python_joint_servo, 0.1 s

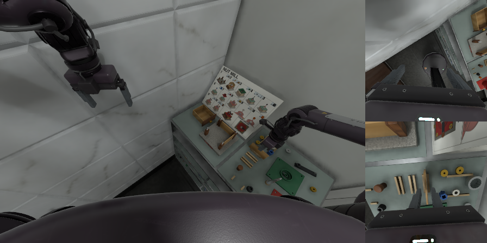R joints 86 77 -119 93 -57 -2 71, 394 -458 90, 0 0 -100, 57 -82 0, 24. L joints 152 41 -133 114 -76 40 151, 427 219 440, 0 0 -100, 0 -100 0, 110. Torso joints 884. Base. Camera 128 -5 744, 58 -2 -82, -4 -100 0
right.servo_j([1.506, 1.336, -2.076, 1.619, -1.001, -0.039, 1.233])
right.gripper.move(0.024)
left.servo_j([2.650, 0.709, -2.324, 1.995, -1.321, 0.706, 2.641])
left.gripper.move(0.110)
torso.move(0.884)
base.move(0.000, 0.000, 0.000)

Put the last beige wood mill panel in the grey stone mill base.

right.servo_j([1.443, 1.292, -2.087, 1.571, -0.929, -0.033, 1.234])
left.servo_j([2.649, 0.708, -2.324, 1.993, -1.320, 0.706, 2.640])
